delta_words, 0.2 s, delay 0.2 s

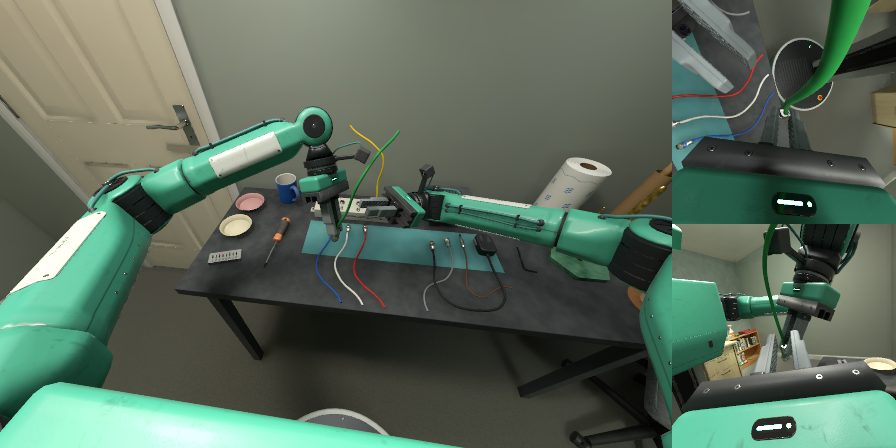R 71 339 403, -89 -28 -37, -39 1 92, 20. L -3 370 369, 20 88 -44, -52 -29 -80, 14. Camera 597, 0 70 72, 100 0 0

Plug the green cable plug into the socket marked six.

R left 3 up 2 near 3 tipaway 0 L down 1 close 14
